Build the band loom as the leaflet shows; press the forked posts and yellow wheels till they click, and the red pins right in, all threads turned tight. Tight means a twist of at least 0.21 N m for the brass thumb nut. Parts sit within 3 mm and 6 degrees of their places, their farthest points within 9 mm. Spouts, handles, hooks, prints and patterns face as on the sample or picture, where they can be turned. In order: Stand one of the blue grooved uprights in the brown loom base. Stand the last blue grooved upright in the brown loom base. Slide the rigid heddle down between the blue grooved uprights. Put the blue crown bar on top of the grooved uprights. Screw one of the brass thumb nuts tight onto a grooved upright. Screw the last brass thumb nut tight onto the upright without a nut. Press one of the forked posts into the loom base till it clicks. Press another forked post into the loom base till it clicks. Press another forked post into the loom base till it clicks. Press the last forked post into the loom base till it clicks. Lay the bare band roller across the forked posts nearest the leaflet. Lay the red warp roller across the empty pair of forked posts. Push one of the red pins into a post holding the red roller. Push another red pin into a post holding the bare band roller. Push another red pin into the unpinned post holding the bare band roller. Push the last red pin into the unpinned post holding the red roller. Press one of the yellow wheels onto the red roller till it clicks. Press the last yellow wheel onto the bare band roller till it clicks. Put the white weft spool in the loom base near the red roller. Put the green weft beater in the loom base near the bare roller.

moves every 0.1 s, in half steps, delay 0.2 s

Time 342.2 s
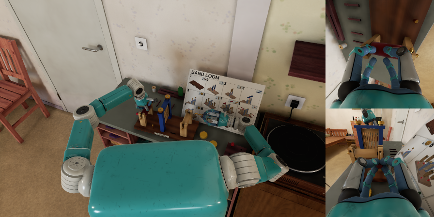C546 R535749471407500537526570566009t500490621i510500621m500513622r488500622e596735382 L450745495510595530542523412027t500520623i520500623m500480623r480500623e395690428

Rt499522484i471502478m498465468r534501470 Lr500500502
R496498505496500499500t499522484i471502478m498465468r534501470
R493498508495500496500t499522484i471502478m498465468r534501470
R487500510496500494500t499522484i472502478m498465468r534501470
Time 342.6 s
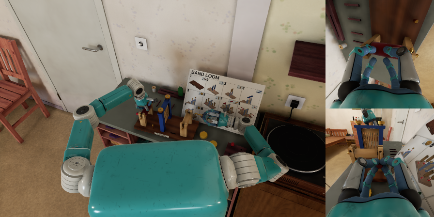C546 R535749471407500537526571566009t500490621i510500621m500513622r488500622e595735382 L450745495510595530542523412027t500520623i520500623m500480623r480500623e395690428

R485500511497498492500t499522484i472502478m498465468r534501470
R486500509496498494500t499522484i472502478m498465468r534502470
R488500508t499522484i472502478m498464468r534502470
R489500506t499522484i472502478m498464468r535502470
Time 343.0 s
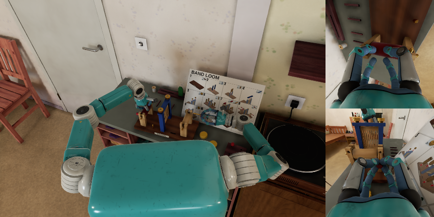C546 R532749473407505536529571564009t500490621i510500621m500513622r488500622e596733384 L450745495510595530542523412027t500520623i520500623m500480623r480500623e395690428

R488500508t499522484i472502478m498464467r535502469
R486500507t499522484i472502478m498464467r535502469
R484500509t499522484i472502478m498464467r535502469
R477498510t499525481i468502474m498462462r538501464
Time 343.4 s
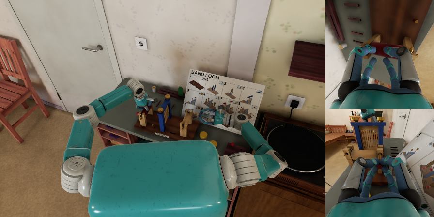C546 R530749474407506536529571563009t500490621i510500621m500513622r488500622e595733386 L450745495510595530542523412027t500520623i520500623m500480623r480500623e395690428

R471498512t499527477i465502468m498459455r540501457
R466500515t499530474i463501463m499458450r542501452
R464500514t499530474i463501463m499458450r542501452 Lt500501500
R464500514t499529474i463501464m499458450r541501452
